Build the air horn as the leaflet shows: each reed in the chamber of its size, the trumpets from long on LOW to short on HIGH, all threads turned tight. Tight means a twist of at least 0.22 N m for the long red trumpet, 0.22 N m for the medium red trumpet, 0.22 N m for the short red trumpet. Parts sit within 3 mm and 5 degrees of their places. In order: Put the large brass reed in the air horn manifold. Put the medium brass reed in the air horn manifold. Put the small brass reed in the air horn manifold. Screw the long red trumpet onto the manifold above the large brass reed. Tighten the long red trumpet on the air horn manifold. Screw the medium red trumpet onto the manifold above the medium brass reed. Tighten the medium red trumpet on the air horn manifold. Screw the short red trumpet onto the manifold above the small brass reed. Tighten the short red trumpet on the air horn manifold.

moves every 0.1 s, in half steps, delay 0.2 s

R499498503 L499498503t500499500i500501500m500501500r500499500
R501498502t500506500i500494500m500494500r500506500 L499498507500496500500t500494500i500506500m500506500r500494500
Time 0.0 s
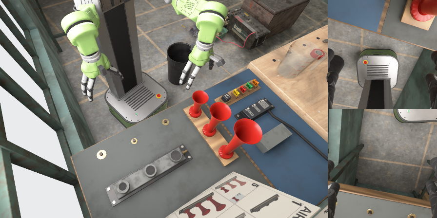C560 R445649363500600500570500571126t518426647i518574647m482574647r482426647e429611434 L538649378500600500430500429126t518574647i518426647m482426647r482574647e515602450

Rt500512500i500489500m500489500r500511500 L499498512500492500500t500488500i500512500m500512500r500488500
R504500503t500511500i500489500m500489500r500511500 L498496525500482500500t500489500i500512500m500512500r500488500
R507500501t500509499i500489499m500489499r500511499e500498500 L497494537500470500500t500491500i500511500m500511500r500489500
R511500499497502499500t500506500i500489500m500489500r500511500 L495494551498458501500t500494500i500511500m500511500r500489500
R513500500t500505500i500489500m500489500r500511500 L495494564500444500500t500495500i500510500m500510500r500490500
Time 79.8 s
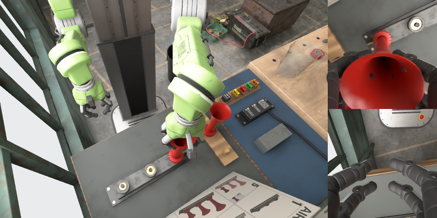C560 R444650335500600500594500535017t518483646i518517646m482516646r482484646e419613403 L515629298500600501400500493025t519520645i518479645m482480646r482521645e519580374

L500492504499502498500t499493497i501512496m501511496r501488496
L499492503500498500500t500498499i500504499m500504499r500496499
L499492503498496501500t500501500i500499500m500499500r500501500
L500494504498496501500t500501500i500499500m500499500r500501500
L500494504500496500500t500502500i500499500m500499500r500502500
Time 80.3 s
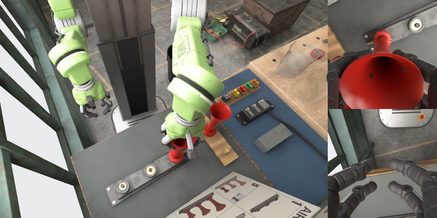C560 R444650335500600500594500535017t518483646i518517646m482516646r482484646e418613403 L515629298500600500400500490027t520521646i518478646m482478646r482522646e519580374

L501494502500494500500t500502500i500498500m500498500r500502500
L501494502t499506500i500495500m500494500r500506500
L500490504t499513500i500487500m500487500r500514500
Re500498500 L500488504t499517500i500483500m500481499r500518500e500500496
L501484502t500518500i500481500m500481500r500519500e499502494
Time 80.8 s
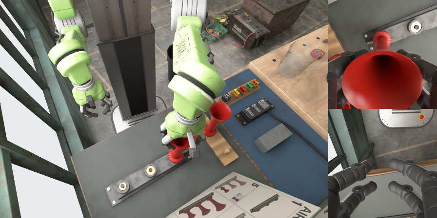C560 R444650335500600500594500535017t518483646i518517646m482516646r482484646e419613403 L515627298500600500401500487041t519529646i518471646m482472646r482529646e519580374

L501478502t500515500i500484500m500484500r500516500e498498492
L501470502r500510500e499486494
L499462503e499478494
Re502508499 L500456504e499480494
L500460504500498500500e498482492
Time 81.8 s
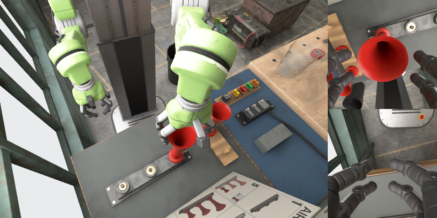C560 R444650335500600500594500535017t518483646i518517646m482516646r482484646e419614403 L515612299500600500405500469084t519550646i518450646m482450646r482551646e519574372

L532486525488412503500
L538490529480406505500
L542498533479406508500
L545506534481406511500
L545514534488408512500
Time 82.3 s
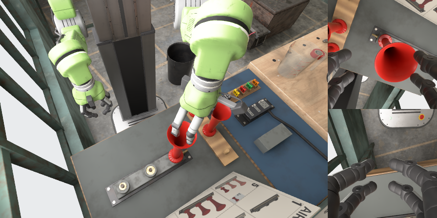C560 R444650335500600500594500535017t518483646i518517646m482516646r482484646e419613403 L524609304500599487457488411084t519550646i518450646m482450646r482551646e522584380

L546520536497412512500t500495500i500503500m500503500r500496500
L548526537503414512500i500504500m500504500
L546530538506416513500t500491500i500511500m500511500r500489500
L546534541510420511500t500502500i500501500m500501500r500498500
L546536542511422510500t500497500i500508500m500508500r500491500
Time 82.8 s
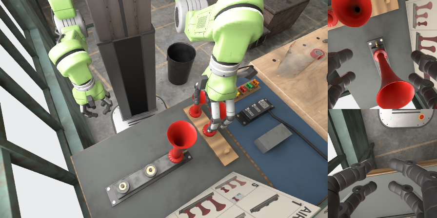C560 R444650335500600500594500535017t518483646i518517646m482516646r482484646e419613403 L536614314502599484537484409074t519544646i518454646m482454646r482546646e524592389

L544538541513426509500t500502500i500498500m500498500r500502500
L539538537514432507500
L532536531513440505500
L527532525513448505500
L517528518508460503500
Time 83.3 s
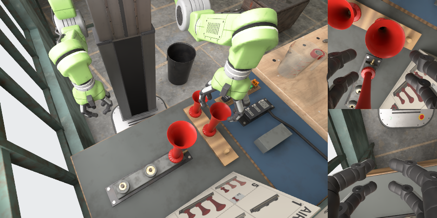C560 R444650336500600500594500535017t518483646i518517646m482516646r482484646e419613403 L547624324501600496586497449073t519545646i518456646m482456646r482544646e526593394

L511522515503470501500
L507516510502478499500
L503510507502486499500
L502504504500494500500
hold
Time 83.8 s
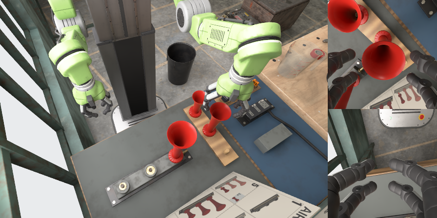C560 R444650336500600500594500535017t518483646i518517646m482516646r482484646e419613403 L550630327500600500597500474073t519545646i518455646m482455646r482545646e527595395

hold
L498498501
hold
hold
L498500501
L498502501
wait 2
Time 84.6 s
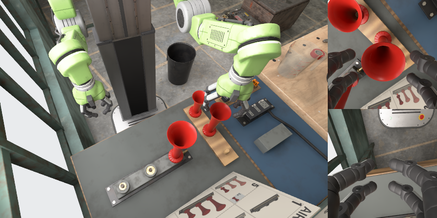C560 R444650336500600500594500535017t518483646i518517646m482516646r482484646e419613403 L550630327500600500597500475073t519545646i518455646m482455646r482545646e527596395

hold
L500504500e499494503
L502510499
L502520499
L501530497t500497500i500503500m500503500r500497500e499512503
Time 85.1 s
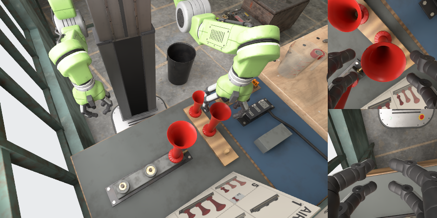C560 R444650336500600500594500535017t518483646i518517646m482516646r482484646e419613403 L550632327500600500597500475073t519545646i518455646m482455646r482545646e527595395

L501536497t500491500i500509500m500509500r500491500e498510505
L500538500t500488500i500512500m500512500r500487500e497512508
L499532503t500488500i500512500m500512500r500488500e497518508
L499526503t500489500i500512500m500512500r500488500
L501516502t500489500i500512500m500512500r500488500
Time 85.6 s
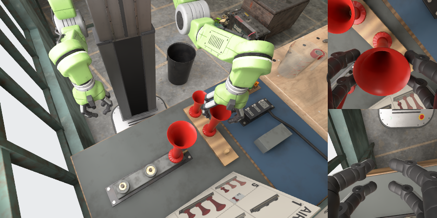C560 R444650335500600500594500535017t518483646i518517646m482516646r482484646e419613403 L551641326499600500597501475052t519533646i518466646m482466646r482534646e527599396

L501510502t500489500i500512500m500512500r500489500
Lt500489500i500512500m500512500r500489500
Lt500495500i500505500m500505500r500495500
L498500501t500497499i500506498m500507498r500494498
Lt500491496i500514494m500515494r500486495
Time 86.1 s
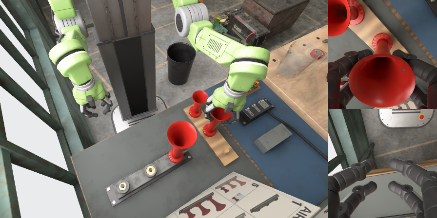C560 R444650335500600500594500535017t518483646i518517646m482516646r482484646e419613403 L551643326500600500597500475024t519520647i518479647m482479647r482520647e526601396

L499494503t500486494i500521491m500522490r500479491
L499484503
L499470503i500518492r500481492
L498460501
L494456501500494500500i500518493
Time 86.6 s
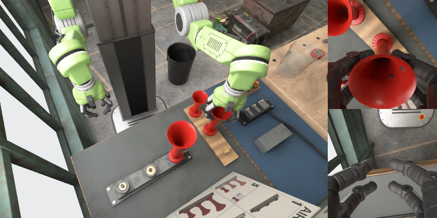C560 R444650335500600500594500535017t518483646i518517646m482516646r482484646e419613403 L551640326500600500597500475020t519519646i518482645m482481646r482518645e526599396

L486458502500486500500
L467462505500476500500
L448468507500470500500
L426476508498464501500
L412480506496458500500
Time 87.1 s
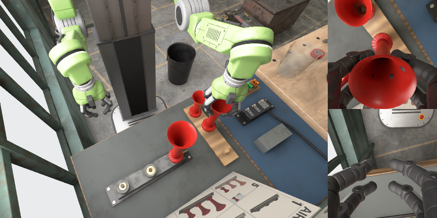C560 R444650335500600500594500535017t518483646i518517646m482516646r482484646e419613403 L544630327500600499600500490020t519519646i518482645m482481646r482518645e525594397

L407488504496452502500
L405492500497450504500
L406496493500446504500
L411500489502442504500
L416502482504436503500
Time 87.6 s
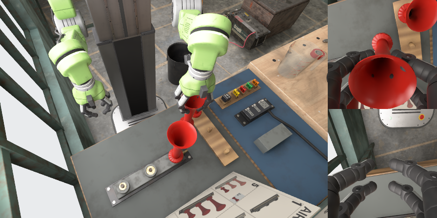C560 R444650336500600500594500535017t518483646i518517646m482516646r482484646e419613403 L520627327501600497594501534020t519519646i518482645m482481646r482518645e521595399

L422502475505430502500
L430502469504424503500
L436502464499422503500
L444504460499420503500
L451504457499418503500
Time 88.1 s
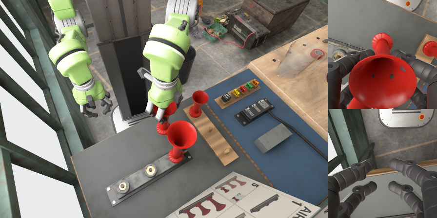C560 R444650335500600500594500535017t518483646i518517646m482516646r482484646e419613403 L500628319501600500554499584020t519519646i518482645m482481646r482518645e515593389

L458502453498418501500e479496450
L465500453498422501500e481490454
Re500498500 L475500456498430501500e486490460
Re500496500 L481500460496438502500e487494464
L486500465496446502500
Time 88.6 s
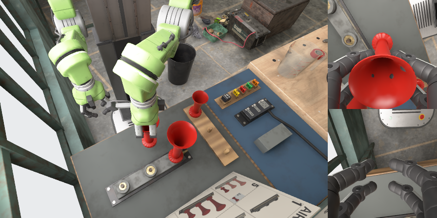C560 R444650335500600500594500535017t518483646i518517646m482516646r482484646e419613403 L489629307501600501486499599020t519519646i518482645m482481646r482518645e510592376

L490500469498454501500
L493498477498464501500
L496498482498472501500
L499498487498482501500
L499498494498490501500
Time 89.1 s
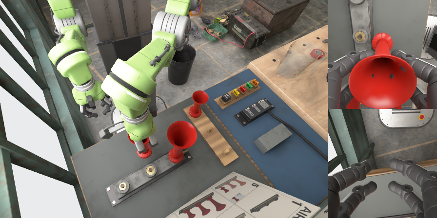C560 R444650335500600500594500535017t518483646i518517646m482516646r482484646e419613403 L486630299500600501449500586020t519519646i518482645m482481646r482518645e507592369

L500498500498494501500
hold
hold
Lt499487494i501517493m501519492r501482492
hold
hold
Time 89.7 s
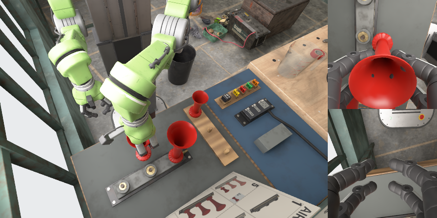C560 R444650335500600500594500535017t518483646i518517646m482516646r482484646e419613403 L486630298500600500444500583020t519519646i518482645m482481646r482518645e507593368

L504498503
hold
hold
hold
L502498499497500499500
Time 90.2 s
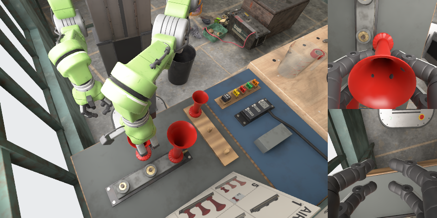C560 R444650335500600500594500535017t518483646i518517646m482516646r482484646e419613403 L486630298500600500444500583020t519518645i518482645m482481646r482518645e507593368

L504500494494500496500
L507500486494500496500
L512500479494500496500
L514500474492500497500
L514504474492500497500
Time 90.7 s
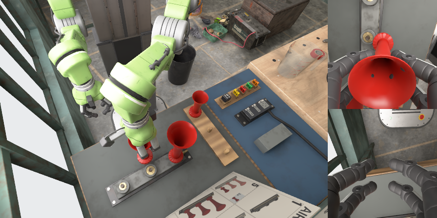C560 R444650335500600500594500535017t518483646i518517646m482516646r482484646e419613403 L488630295502600496444505583020t519518645i518482645m482481646r482518645e507594367

L512508479492500497500t499487495i501517493m501520492r501482493
L507512488492500497500
L505516496
L501516502
L501512502
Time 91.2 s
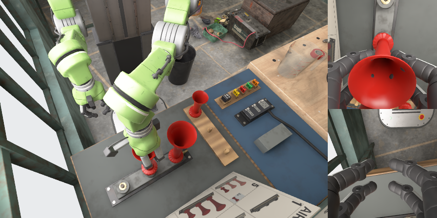C560 R444650335500600500594500535017t518483646i518517646m482516646r482484646e418613403 L490633289505599491444511582020t519518645i518482645m482481646r482518645e507597365

L501508502
L502504499i501517493m501520492r501482493
L504504498i501517493m501520492r501482493
L506502495i501517493m501520492r501482493
L507500490503500501500i501517493m501520492r501482493
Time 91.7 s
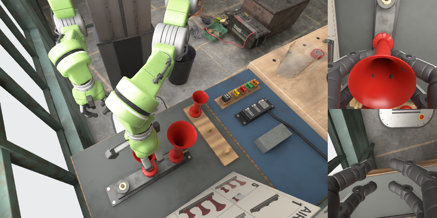C560 R444650335500600500594500535017t518483646i518517646m482516646r482484646e419613403 L490636289505599490444511582020t519518645i518482645m482481646r482518645e507598365

L507498488506500504500i501517494m501520492r501482493
L507500488509500505500
L507500488511500504500i501517493m501520492r501482493
L506500493509500505500
L503498501506500504500
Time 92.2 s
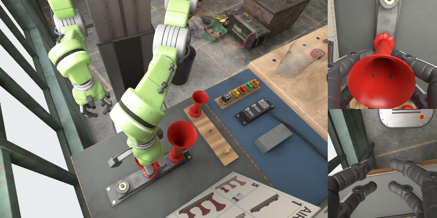C560 R444650335500600500594500535017t518483646i518517646m482516646r482484646e419613403 L492637285502600497444503583020t519518645i518482646m482481646r482518645e508594359

L500500504
hold
hold
L500500504500524500500
L500500504500550500500e502488504
